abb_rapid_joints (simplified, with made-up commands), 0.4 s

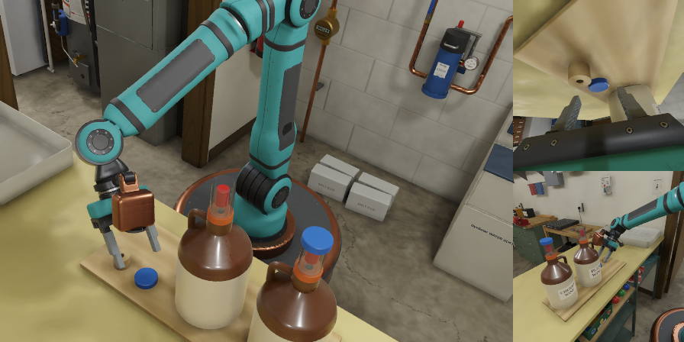R joints 33 -1 117 45 66 -103, 614 -193 860, 42 49 -76, -76 65 0, 66. Camera 1217 46 1591, -79 -5 -61, -17 98 14
MoveAbsJ [33.4,-0.9,117.2,44.7,65.7,-102.9], v10, fine, tool0;
g_MoveTo 66.2;

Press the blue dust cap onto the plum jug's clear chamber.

MoveAbsJ [30.4,0.6,118.8,45.7,61.6,-103.0], v100, fine, tool0;
